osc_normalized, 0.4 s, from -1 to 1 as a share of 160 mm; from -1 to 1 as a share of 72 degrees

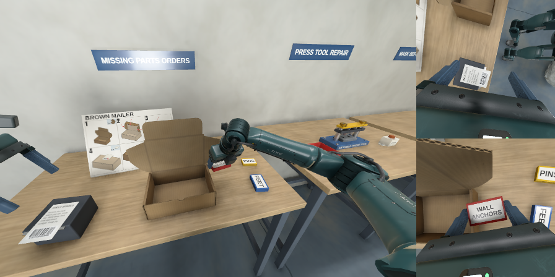R 541 -173 128, 46 7 -89, 16 -99 0, 79. L 448 331 230, -2 -41 -91, -100 1 2, 110. Base. Camera 118 -22 489, 85 -21 -48, -24 -97 0

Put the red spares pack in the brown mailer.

[0.006, 0.528, -0.026, 0.008, -0.036, -0.049, -0.38, 0.000, 0.000, 0.000, 0.000, 0.000, 0.000, -1.00, 0.000, 0.000, 0.000]
